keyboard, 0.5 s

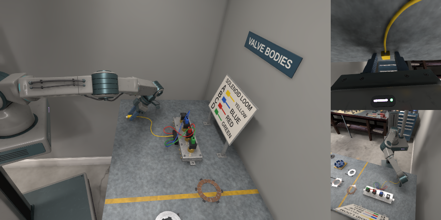R -147 667 829, -61 78 -14, 24 1 -97, 44. Base. Camera 684, 5 59 81, 100 -8 0

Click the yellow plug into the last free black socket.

> f1 x40
